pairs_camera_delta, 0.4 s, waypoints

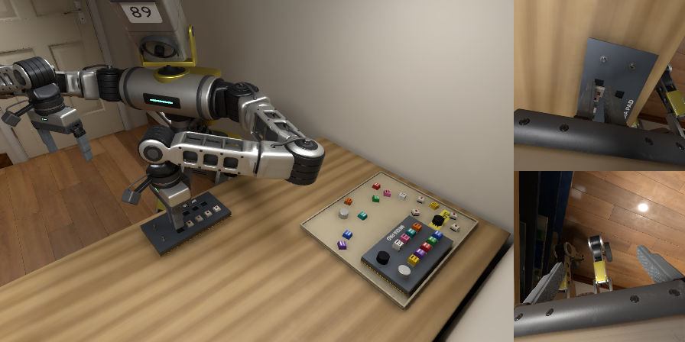R -497 -52 787, 0 80 60, -95 -19 26, 110. L -190 116 697, 1 80 60, -65 -45 61, 14. Base. Camera 563, 0 -80 -59

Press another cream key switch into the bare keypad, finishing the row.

R: position x=+0 y=+0 z=+0 | L: position x=-1 y=+3 z=+1 rotation rx=+0.0 ry=-0.1 rz=+0.2 grip=-14 | base forward=+0 left=+0 turn_left=+0.0
